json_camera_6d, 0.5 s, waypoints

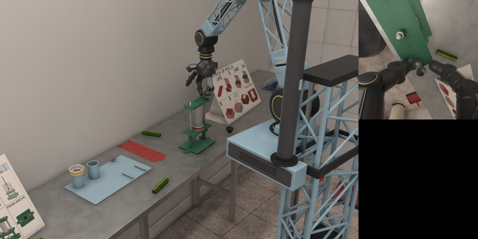R 123 -129 1907, -1 91 42, -43 -38 82, 27, tips 0 -21 176, 30 124 157, 0 29 178, -30 125 157. Base. Camera 1729, -1 -91 -42
{"arm": {"position": [0.123, -0.129, 1.907], "rotation": [-0.902, 0.177, -0.394, -0.432, -0.385, 0.816], "gripper": 0.027, "thumb": [0.000, -0.021, 0.176], "index": [0.030, 0.124, 0.157], "middle": [0.000, 0.029, 0.178], "ring": [-0.030, 0.125, 0.157]}, "base": [0.000, 0.000, 0.000]}

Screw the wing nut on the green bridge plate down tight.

{"arm": {"position": [0.123, -0.128, 1.908], "rotation": [-0.940, 0.140, -0.310, -0.340, -0.398, 0.852], "gripper": 0.000, "thumb": [0.000, 0.001, 0.167], "index": [0.030, 0.109, 0.168], "middle": [0.000, -0.002, 0.167], "ring": [-0.030, 0.110, 0.169]}, "base": [0.000, 0.000, 0.000]}
